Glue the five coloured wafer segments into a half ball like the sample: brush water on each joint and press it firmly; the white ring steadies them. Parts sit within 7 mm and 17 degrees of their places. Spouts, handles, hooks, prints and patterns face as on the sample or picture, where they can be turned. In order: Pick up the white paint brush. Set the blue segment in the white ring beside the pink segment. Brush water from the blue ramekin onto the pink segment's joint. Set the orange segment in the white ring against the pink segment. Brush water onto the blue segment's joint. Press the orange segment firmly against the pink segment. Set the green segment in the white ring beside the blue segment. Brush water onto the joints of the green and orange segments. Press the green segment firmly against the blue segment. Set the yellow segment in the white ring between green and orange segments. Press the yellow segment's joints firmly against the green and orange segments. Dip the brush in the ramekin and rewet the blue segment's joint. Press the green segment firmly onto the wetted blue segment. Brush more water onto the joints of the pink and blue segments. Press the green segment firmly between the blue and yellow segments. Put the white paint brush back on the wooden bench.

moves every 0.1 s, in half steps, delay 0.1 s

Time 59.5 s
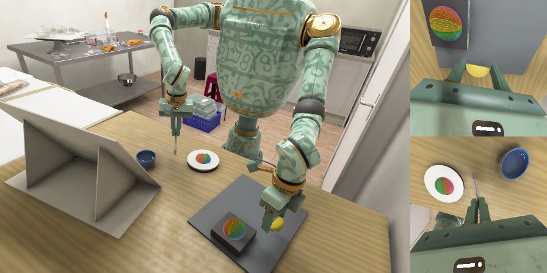C532 R487612428500600501400500497006e463527488 L552623346500600500574500567056e584574410

R601500511498514499500
R590500509498514499500
R568500506498510499500
R544500505498506499500
R519500503
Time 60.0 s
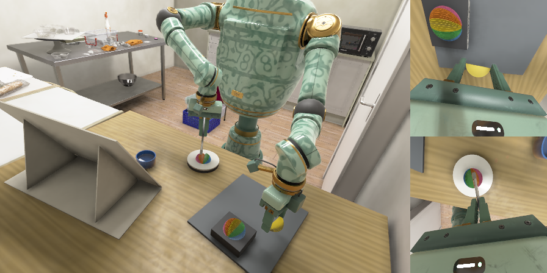C532 R507612430500600500400500507006e468527484 L552623346500600500574500567056e584574410

hold
hold
hold
hold
R503506517
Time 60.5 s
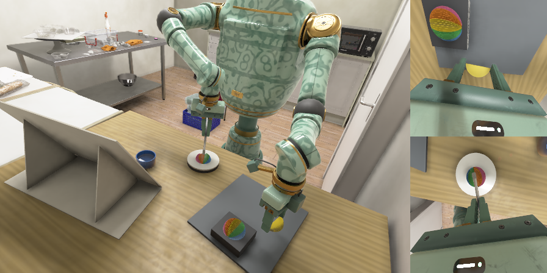C532 R508613430500600500400500508006e469527484 L552623346500600500574500567056e584574410

R506514530
R506520530
R504522519502500501500
R502522508
R501516503
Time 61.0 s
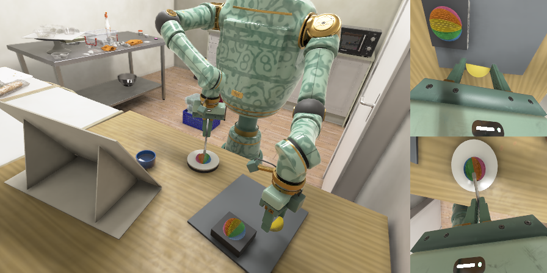C532 R510617435500600500400500507006e467529485 L552623346500600500574500567056e584574410

R499510502
hold
R502492501
R502484501
R501486510
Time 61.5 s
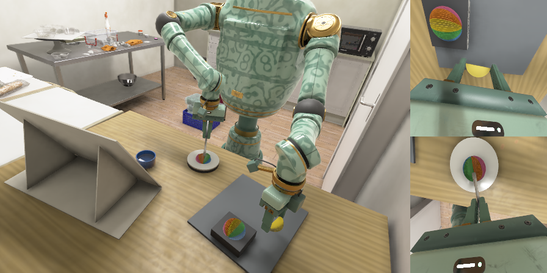C532 R510618435500600500400500507006e468530485 L552623346500600500574500567056e584574410

R502494518
R502506516
R501514506
R500512500
hold
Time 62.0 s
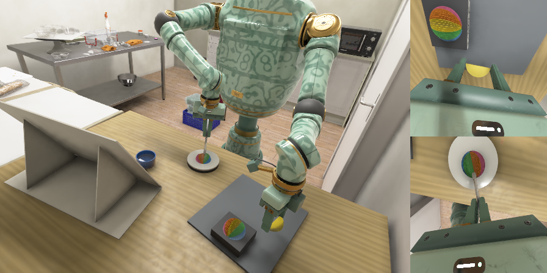C532 R510619438500600500400500507006e466530486 L552623346500600500574500567056e584574410

R501494503
R502486501
R503478495
R506474487
R512476474
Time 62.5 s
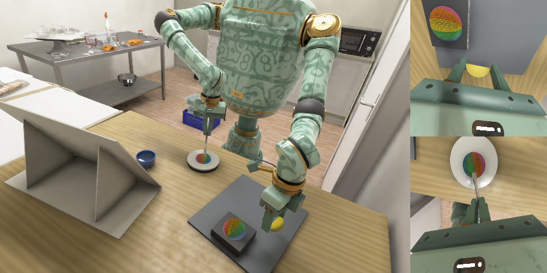C532 R510615437500600500400500507006e467528485 L552623346500600500574500567056e584574410

R517482463
R516490465
R512496474
hold
R501498498
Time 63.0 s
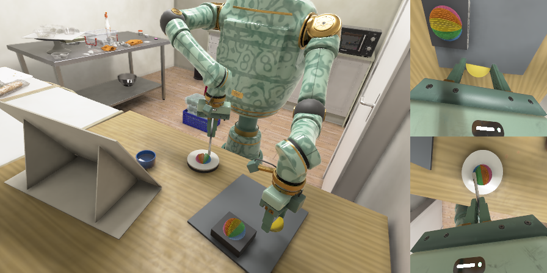C532 R514613429500600501400500507006e472528481 L552624346500600500574500567056e584574410

hold
hold
hold
hold
Le513498494
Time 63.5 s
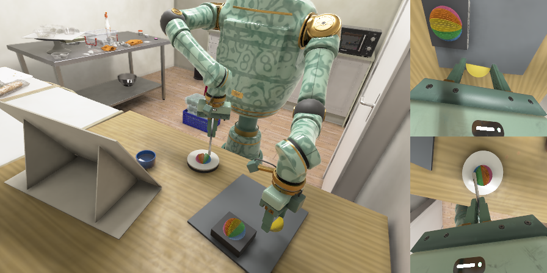C532 R513613429500600500400500507006e472528481 L552623346500600500574500567056e584574410

Le521496490
R494498506499506502500 L497494505500496500500
R484498513499514502500 L488486514500492500500
R466500530498528499500 L471480534500482500500
R445502548498544499500 L452476555500472500500
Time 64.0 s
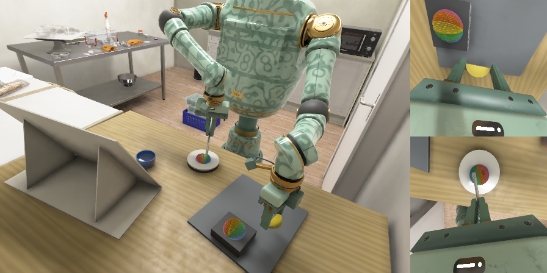C532 R510612432500600500402500518006e468527484 L549621349500600500570500572055e587575409

R429500561497558501500 L437480571500462500500
R419500569497566501500 L429488580500456500500
R417502572499570502500 L424500584500454500500
R417502572499572502500 L423506586501452503500
R415500571499572502500 L423508586501452503500
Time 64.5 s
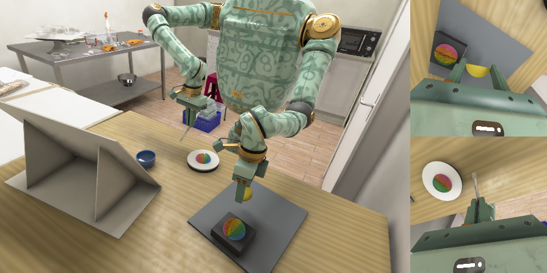C532 R489613450498600497429501571006e450527503 L530619369500600500537500593055e578582420

R414500573499570502500 L423510586500452500500
R418502571499570504500 L422512587501452498500
R427502565499570504500 L423510586500454500500
R442502553499572504500 L423510586500454500500e449500560
R459502538501572503500 L424512587500452500500e449494560
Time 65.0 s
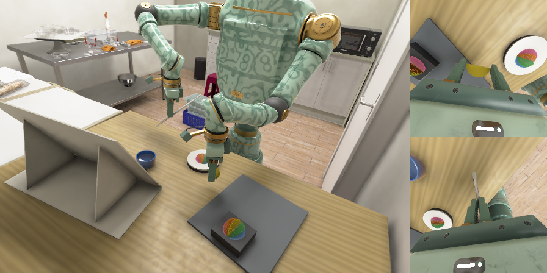C532 R470613466495600498481501598006e440527522 L511622390500600500498500600056e566584433

R472502525502570504500 L426512583499454502500e453490558
R479502517501570506500 L429514580501456503500e463488543
R485502516501572506500 L440522566502462501500e475490524
R487502516501572506500 L456534550500472500500e484492513
R487502516504570505500 L474542529499482502500e496498507
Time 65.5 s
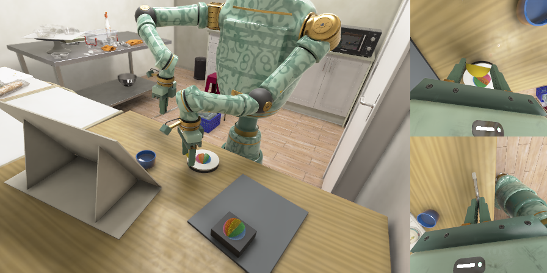C532 R463614472491600504545501589006e438530529 L493627410501600500460500592056e555582445

R486502517504570505500 L491544511e502502504
R487502516503570502500 L502540504e504506505
R488502514503564502500 L506530502e504506505
R490502512503552502500 L508520503e506508506
R495500508502536501500 L509512504500500500500e507510504
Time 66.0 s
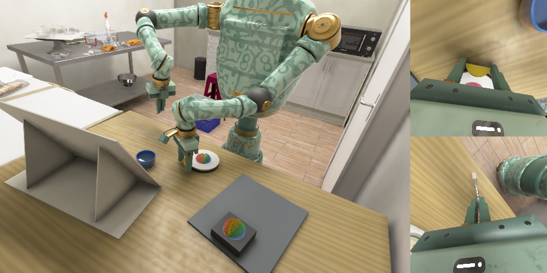C532 R459615476494599512590500543006e438534532 L491637413500600500455500589056e555582447

R498500506502522501500 L509504504
L508498503
L506488502
L502472501
L502460501500504500500
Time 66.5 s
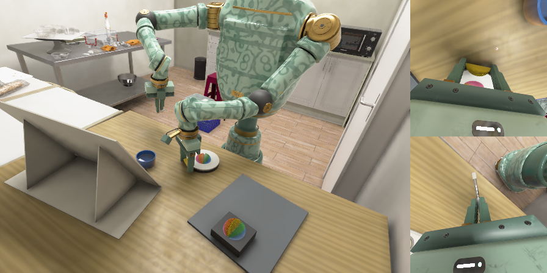C532 R459615477494599514594501534006e438535533 L493636414500600500455500589055e556584447

L508454503500512500500
L522462510500524500500
L540476519501540498500
L552490527501552498500
L555498529501558498500
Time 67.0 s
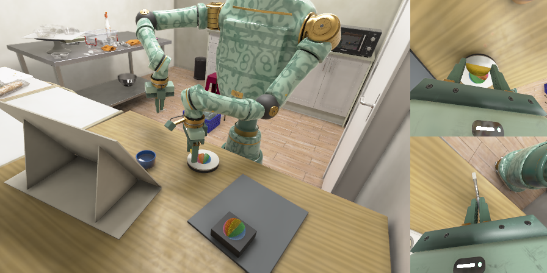C532 R459615477494599514594501534006e438535533 L500627417500600499481501598055e565588443

L547500523501550498500
L534500517501536498500
L520500510501520498500
L508500505
L502500501502502501500
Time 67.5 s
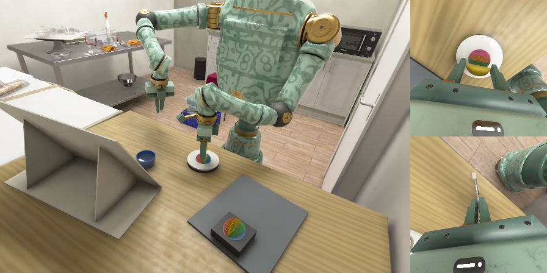C532 R459615477494599514594501534006e438535533 L507627421500600500510500600055e574592439

hold
hold
hold
L502504501
L503510502499500497500
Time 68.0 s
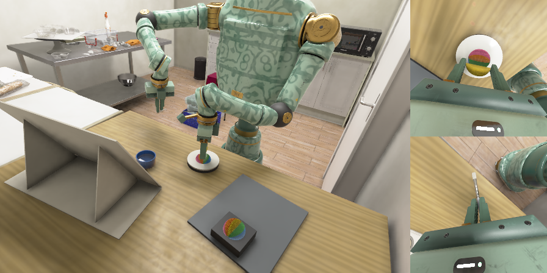C532 R459615477494599514594501534006e438535533 L507627421500600500510500599055e574592439

L502518504
L501522503
L502520501
L500516500
L500510500
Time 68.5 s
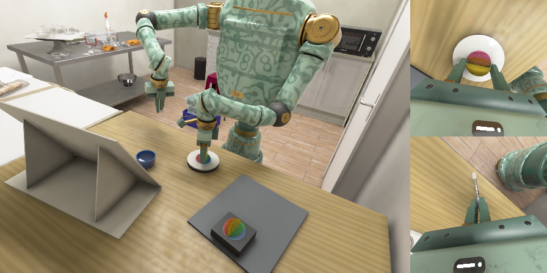C532 R459615477494599514594501534006e438535533 L508632422501600500510500599055e574593442

L500506500
hold
L502502501500498500514
hold
hold
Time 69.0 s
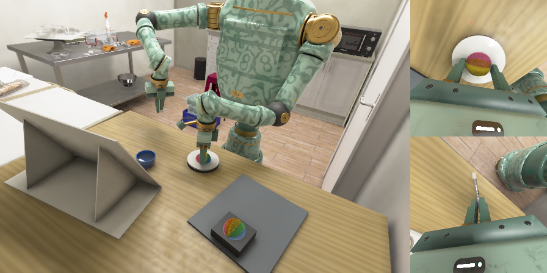C532 R459615477494599514594501534006e438535533 L508634422501600500509500600069e574593444

L500498500
hold
hold
hold
L500494500
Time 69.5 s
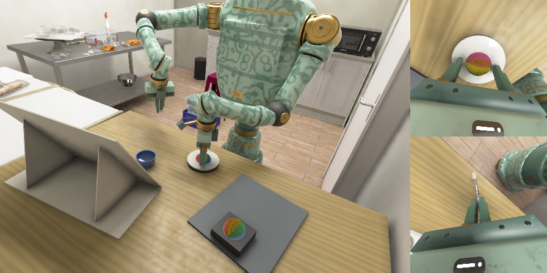C532 R459615477494599514594501534006e438535533 L507633422501600500509500600069e574593444

L502486501
L503476499499500502500
L503470499
L502474501
L502482501
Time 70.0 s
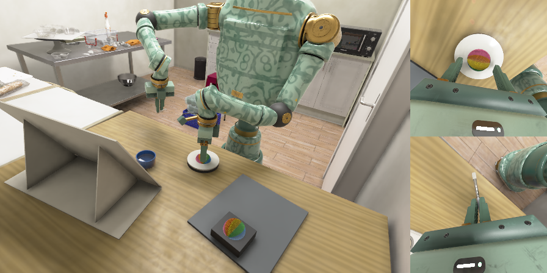C532 R459615477494599514594501534006e438535533 L508628421500600499509501600069e574592440

hold
L502498501
hold
L502498501500500500460
L500498500500500500460
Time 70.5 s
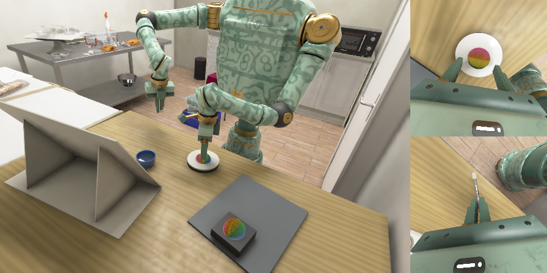C532 R459615477494599514594501534006e438535533 L508627422500600500509500600061e575592439

L500500500500500500460
L500500500500500500481
hold
hold
hold
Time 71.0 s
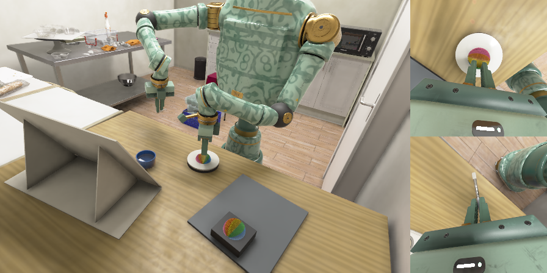C532 R459615477494599514594501534006e438535533 L508627421500600499509500600011e574592439

hold
L500504500
L500510500501500503500
L500512500
L500510500
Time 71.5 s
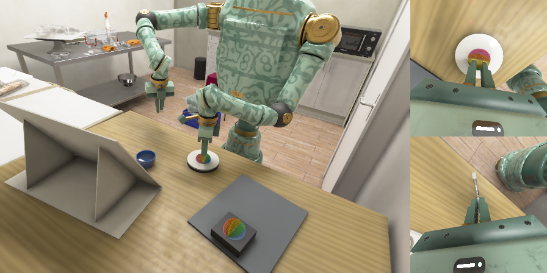C532 R459615477494599514594501534006e438535533 L508628421499600500509500600011e575593440

hold
hold
hold
hold
hold
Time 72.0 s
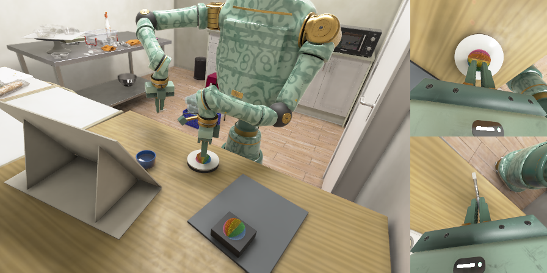C532 R459615477494599514594501534006e438535533 L508629421499600500509500600011e574593441

hold
hold
hold
hold
hold
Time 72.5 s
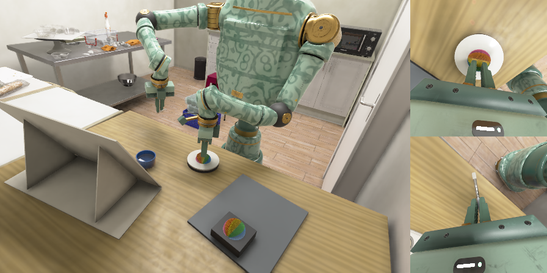C532 R459615477494599514594501534006e438535533 L508629421499600500509500600011e574593441

hold
hold
hold
L500504500
hold
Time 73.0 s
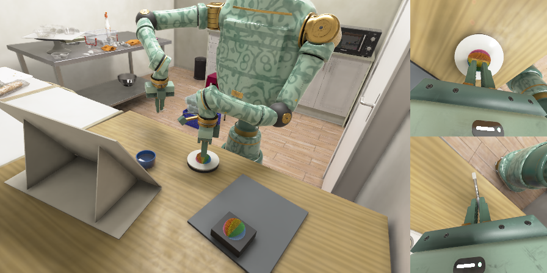C532 R459615477494599514594501534006e438535533 L508629421499600500509500600011e574593442

L502504501
hold
hold
hold
hold
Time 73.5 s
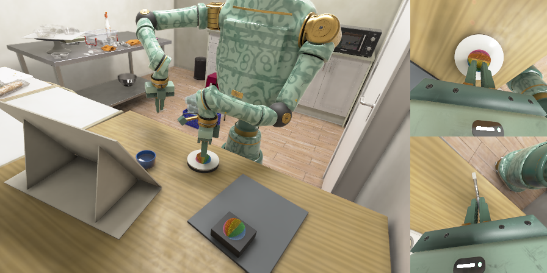C532 R459615477494599514594501534006e438535533 L508629421499600500509500600011e574593442

hold
hold
hold
hold
hold
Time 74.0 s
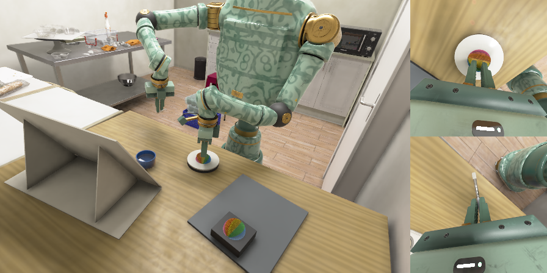C532 R459615477494599514594501534006e438535533 L508629421499600500509500600011e574593442

hold
hold
hold
L502498501
L502490501
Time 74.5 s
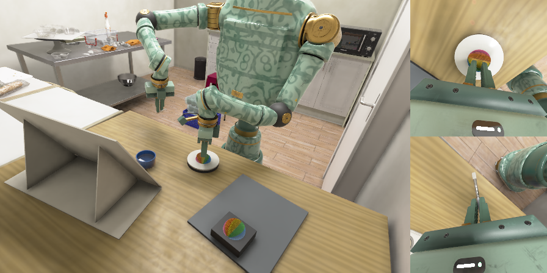C532 R459615477494599514594501534006e438535533 L508629421499600500509500600011e574593442

L501476498
L501470498
L502478501
hold
hold
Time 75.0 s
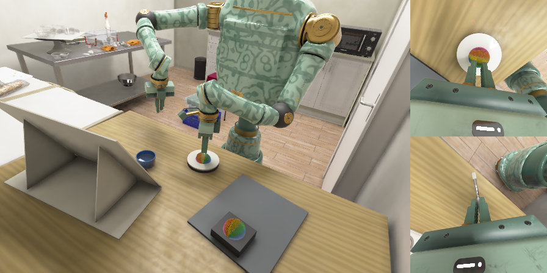C532 R459615477494599514594501534006e438535533 L508624421499600500509500600011e575592438

hold
L501500498501488498540
L503498495500474500540
L505498492500454500540
L507500490502436501522
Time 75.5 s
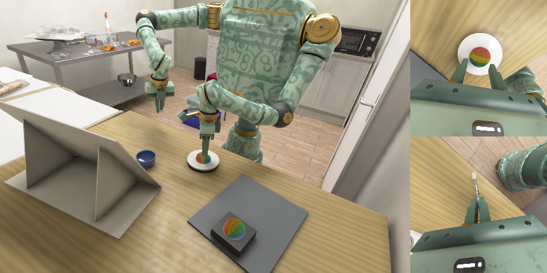C532 R459615477494599514594501534006e438535533 L508624420499600500496500600051e574592438

L507500490502428501500
L508500488500426500500
L508498488500426500500
L508500488500426500500
L509500487500426500500
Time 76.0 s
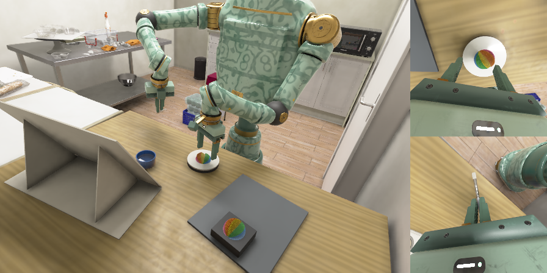C532 R459615477494599514594501534006e438535533 L510624417499600500435499576070e572593445

L509498487500426500500e489500521
L508498488500428500500e488500518
L508500488500430500500e492500512
L505500492500446500500e500500500
R500498500 L504498493500464500500e501498498
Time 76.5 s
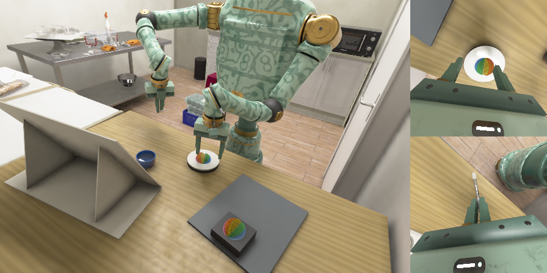C532 R459615477494599514594501534006e438535533 L512624414499600500401499516070e569593450

L502498497500482500500e500498500
hold
hold
L502500501
hold
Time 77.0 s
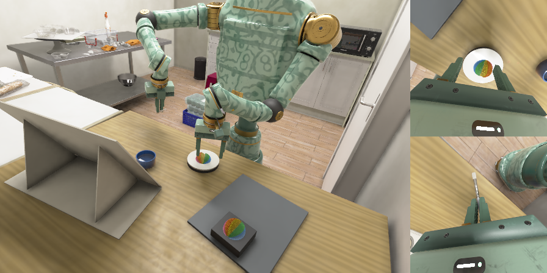C532 R458615477494599514594501534006e438535533 L512624413499600500400499508070e569593450

hold
hold
hold
hold
hold
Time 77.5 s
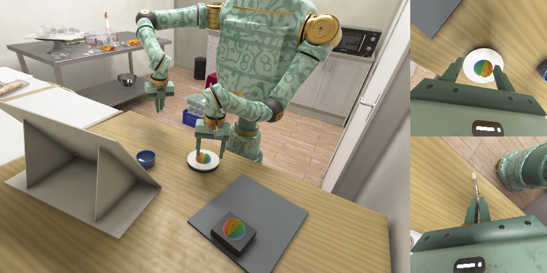C532 R458615476494599514594501534006e438535533 L512624413499600500400499508070e570593450

hold
hold
hold
hold
hold
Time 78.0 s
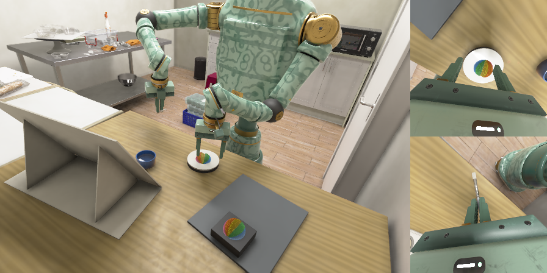C532 R458615476494599514594501534006e438535533 L512624413499600500400499508070e570593450

hold
hold
hold
hold
hold
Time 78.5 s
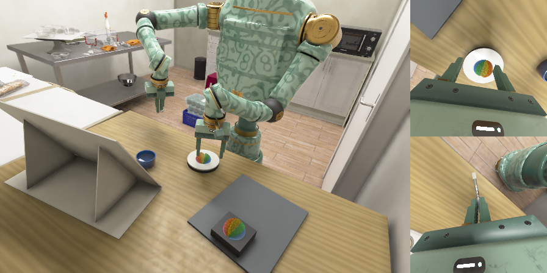C532 R458615476494599514594501534006e438535533 L512624413499600500400499508070e570593450

hold
hold
hold
hold
hold
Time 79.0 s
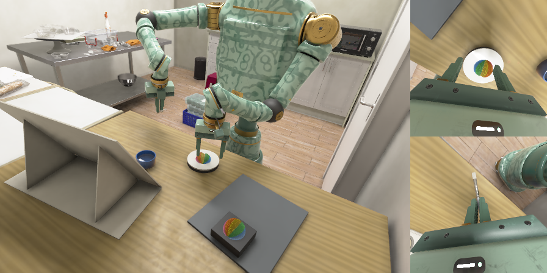C532 R458615476494599514594501534006e438535533 L512624413499600500400499508070e570593450

hold
hold
hold
hold
hold
